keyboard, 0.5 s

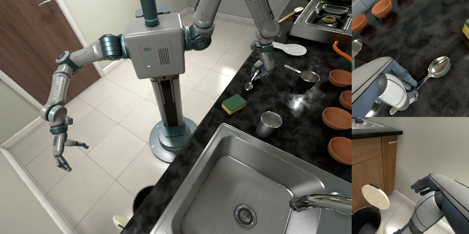R -511 677 285, 41 90 -17, -38 0 -93, 93, tips 15 -10 122, 21 104 119, 4 105 123, -13 106 119, -29 101 98. L 362 613 674, -34 93 13, -67 -33 66, 7, tips 14 -37 122, 23 -58 122, 6 -59 123, -8 -28 65, -17 -31 57. Camera 1534, -7 81 58, 100 9 0

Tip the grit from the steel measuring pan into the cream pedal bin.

R> x1 L> z25 thumb 0 5 0 index 0 -7 0 middle 0 -6 0 ring 0 -3 10 little -2 -1 8
